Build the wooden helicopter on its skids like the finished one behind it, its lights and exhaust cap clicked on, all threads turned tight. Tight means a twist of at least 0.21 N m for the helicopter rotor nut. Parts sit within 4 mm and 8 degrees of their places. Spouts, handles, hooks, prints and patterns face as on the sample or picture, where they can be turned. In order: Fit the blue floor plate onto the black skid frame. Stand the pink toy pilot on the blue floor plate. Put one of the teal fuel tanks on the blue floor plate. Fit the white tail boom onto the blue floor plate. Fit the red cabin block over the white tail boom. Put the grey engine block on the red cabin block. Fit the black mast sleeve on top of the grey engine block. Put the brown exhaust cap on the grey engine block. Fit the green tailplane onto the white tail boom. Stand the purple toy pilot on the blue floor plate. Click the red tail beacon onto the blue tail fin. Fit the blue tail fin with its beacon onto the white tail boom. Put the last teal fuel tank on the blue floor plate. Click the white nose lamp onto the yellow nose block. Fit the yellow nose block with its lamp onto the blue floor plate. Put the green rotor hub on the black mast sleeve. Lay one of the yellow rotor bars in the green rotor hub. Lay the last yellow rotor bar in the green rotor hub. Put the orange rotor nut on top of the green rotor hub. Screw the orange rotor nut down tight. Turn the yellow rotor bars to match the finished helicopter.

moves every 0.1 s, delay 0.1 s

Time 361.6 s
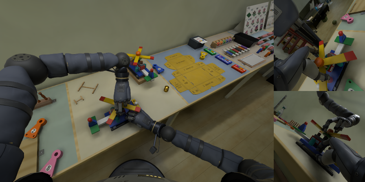C552 R492650316434564538444424532011t516541623i524566626m507568625r490540563l479539556e605619254 L482624324500600500501500600083t523502624i522403625m506405625r490459562l479461557e421556313 E500552

Ll500500501
Ll500500501
Lt492499500
hold
L499501503499500499500m500499500r500500501
L499501503499496499500t492501500i502500500m500498500l500500501
L499501503500492500500t492503500i502498500m500496500r500500502
L500501503500488500500t494504500i501497500l500500502
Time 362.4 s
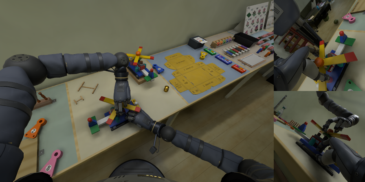C552 R492650316434564538444424532011t516541623i524566626m507568625r490540563l479539556e605619254 L482624324500600500497500600084t521503624i523403625m506403625r490459565l478461558e420557313 E500552

L499501504500486500500t495503500e491498497
L499501504500488500500t496501500
L498499503499492500500t498500500
L498494503
L498488503t501500500
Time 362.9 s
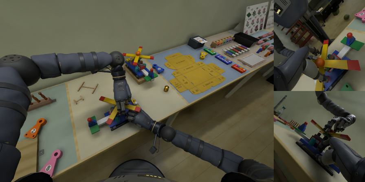C552 R492649316434564538444424532011t516541623i524566626m507568625r490540563l479539556e605619254 L482622325500600500477500597091t514507624i524400625m506401625r490459566l478461560e416556311 E500552

L499483503
L499482503
L499484503
L498488503e499491499
Le500493500
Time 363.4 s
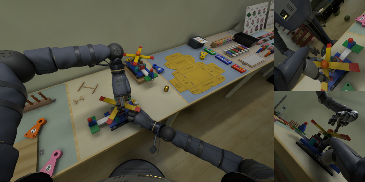C552 R492649316434564538444424532011t516541623i524566626m507568625r490540563l479539556e605619254 L482612325500600500477500597091t515507624i524400625m506401625r490459566l478461560e415551311 E500551

hold
hold
hold
hold
R499519502 L497495502500498500500
R499512502 L494489500500496500500
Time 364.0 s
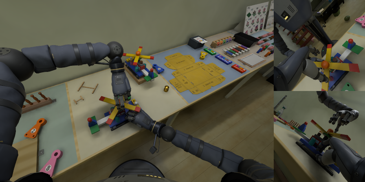C552 R492649316434565538444424532011t516541623i524566626m507568625r490540563l479539556e605619254 L482612324500600500477500597091t515507624i524400625m506401625r490459566l478461560e415550311 E500552

R499505502 L487489496500490499500
R500499501 L480492490500483499500
R502494500 L473493484500477500500
R506491497 L469492481500473500500e452493466
R515491491t499494502i501501501m500500501r500500502l500500502 L468492479499472500500e452493460
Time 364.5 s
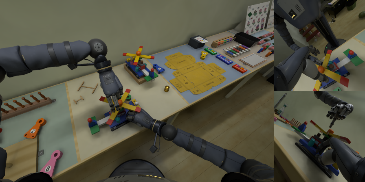C552 R494646315437569536440428534002t516541623i523557624m506557624r490540563l479539556e607618252 L471605317500600501445500583091t515507624i524400625m506401625r490459566l478461560e396547297 E500551

R525493485i501502501m500502501 L468492478499472500500e453496454
R527494485r500500502 L475494482500478500500
R515497492r500500502l501500502 L488497492500489500500
Rt500499500
hold
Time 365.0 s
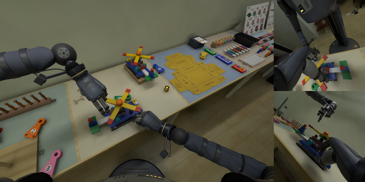C552 R503643310437569536440428534009t515535625i524559625m506559625r490540566l479539559e616612247 L461603310500600500422500562091t515507624i524400625m506401625r490459566l478461560e381546283 E500552

R502499500 L499500500500499500500
R507495497500500499500 L493499497500495500500
R513492495 L487498495500490500500
R521488494499500498500 L480497494500484500500
R528485493498500497500 L475497493500479500500
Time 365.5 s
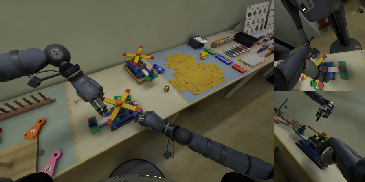C552 R509640308439571535438429535010t515535625i524559625m506559625r490540566l479539560e621607245 L455602308500600500413500550091t515507624i524400625m506401625r490459566l478461560e376547274 E500552

R534482490498500497500 L472496492500477500500
R537480489498500497500 L474496492500479500500
R534481490498500497500 L481497494500484500500
R529484492498500497500 L488499496500490500500
R521489495498500498500 L494500499500495500500
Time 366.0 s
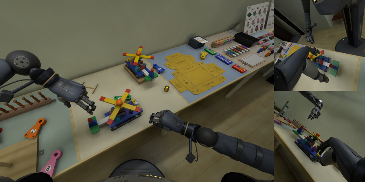C552 R527630303443576532434435538010t515535625i524559625m506559625r490540566l479539560e635586241 L444600305500600500402500519091t515507624i524400625m506401625r490459566l478461560e368549254 E500552

R513493497499500499500
R506497498
hold
hold
hold
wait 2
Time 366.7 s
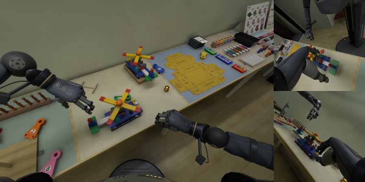C552 R530628302444576532434436538010t515535625i524559625m506559625r490540566l479539560e638581240 L443600305500600500401500517091t515507624i524400625m506401625r490459566l478461560e368549254 E500552

L501499498
L501499497
L501499498
hold
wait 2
Rt500492500i500508500m500508500
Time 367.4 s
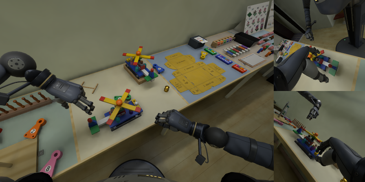C552 R530628302444576532434436538010t515535625i524559625m506559625r490540566l479539560e638581240 L444600304500600500401500517091t515507624i524400625m506401625r490459566l478461560e368549253 E500552

Rt500483500i500517500m500517500
Rt500476500i500523500m500524500
Ri500518500
hold
hold
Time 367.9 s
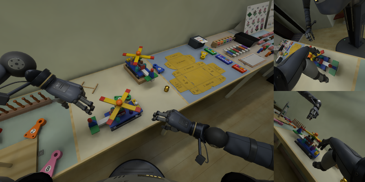C552 R530628302444576532434436538058t515510625i524584625m506584625r490540566l479539560e638581240 L444600304500600500402500517091t515507624i524400625m506401625r490459566l478461560e368549253 E500552

hold
hold
hold
hold
hold
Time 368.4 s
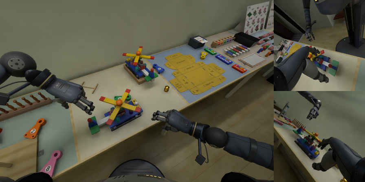C552 R530629302444576532434436538061t515509625i524584625m506585625r490540566l479539560e638581240 L444600304500600500402500517091t515507624i524400625m506401625r490459566l478461560e368549253 E500552

hold
hold
hold
hold
hold
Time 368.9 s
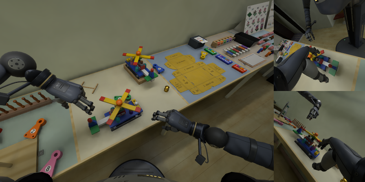C552 R530629302444576532434436538061t515509625i524584625m506585625r490540566l479539560e638581240 L444600304500600500402500517091t515507624i524400625m506401625r490459566l478461560e368549253 E500552

done
